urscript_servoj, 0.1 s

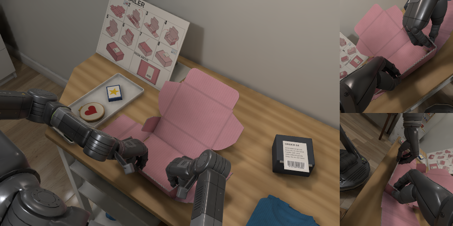R joints 45 55 -54 95 99 -70 -65, 408 -232 62, 0 0 -100, -2 100 0, 0, tips 16 40 123, 20 53 126, 4 50 124, -13 46 121, -27 49 109. L joints 50 6 -82 105 13 -98 81, 377 -87 58, 0 -1 -100, -100 7 0, 0, tips 16 -39 124, 22 -52 124, 4 -52 125, -11 -49 119, -27 -51 108. Torso joints 333. Base. Camera -38 -626 1047, 49 46 -74, 68 -73 -1
servoj([0.7786, 0.9635, -0.9459, 1.6667, 1.7209, -1.2212, -1.1407]) # right
rq_move(255) # right
set_thumb([0.016, 0.040, 0.123]) # right
set_index([0.020, 0.053, 0.126]) # right
set_middle([0.004, 0.050, 0.124]) # right
set_ring([-0.013, 0.046, 0.121]) # right
set_little([-0.027, 0.049, 0.109]) # right
servoj([0.8791, 0.1010, -1.4287, 1.8266, 0.2349, -1.7078, 1.4208]) # left
rq_move(255) # left
set_thumb([0.016, -0.039, 0.124]) # left
set_index([0.022, -0.052, 0.124]) # left
set_middle([0.004, -0.052, 0.125]) # left
set_ring([-0.011, -0.049, 0.119]) # left
set_little([-0.027, -0.051, 0.108]) # left
set_torso([0.333])
set_base([0.000, 0.000, 0.0000])

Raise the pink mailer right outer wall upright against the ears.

servoj([0.7885, 0.9494, -0.9489, 1.6504, 1.7301, -1.2508, -1.1800]) # right
set_thumb([0.019, 0.070, 0.108]) # right
set_index([0.019, 0.030, 0.115]) # right
set_middle([0.005, 0.043, 0.120]) # right
set_ring([-0.012, 0.043, 0.120]) # right
servoj([0.8781, 0.1011, -1.4285, 1.8217, 0.2367, -1.7045, 1.4200]) # left
rq_move(254) # left
set_thumb([0.022, -0.069, 0.109]) # left
set_index([0.019, -0.034, 0.115]) # left
set_middle([0.005, -0.046, 0.122]) # left
set_ring([-0.011, -0.047, 0.118]) # left
set_base([0.000, 0.000, -0.0001])
